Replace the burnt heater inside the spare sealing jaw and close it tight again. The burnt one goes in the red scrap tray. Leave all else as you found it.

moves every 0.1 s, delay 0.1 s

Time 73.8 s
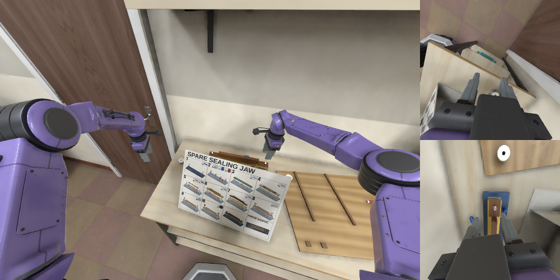C544 R576642371500600500496500400045e600567295 L422642365500600500489500599047e424539293

B494500567
B494500557
B495500546
R502500500 L502499500 B497500532
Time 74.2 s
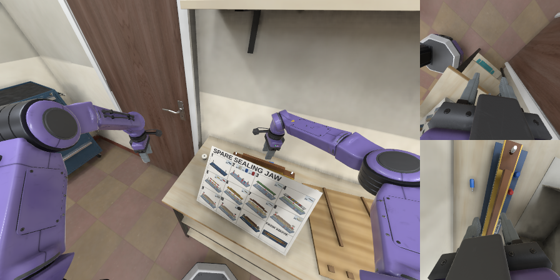C544 R576642371500600500496500400045e602567295 L422642365500600500489500599047e426539295

R503500499 L503499500 B499500516
R504500499 L503500501
L503500501
hold
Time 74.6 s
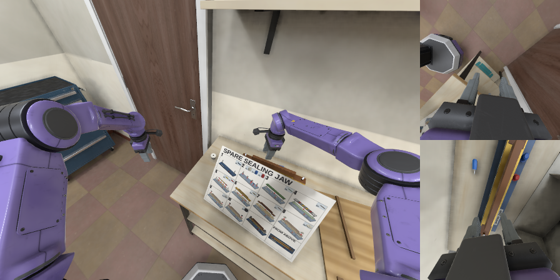C544 R577642371500600501496501400045e603567293 L422642365500600500489500599047e427539297

R499500500
hold
L499500500
hold
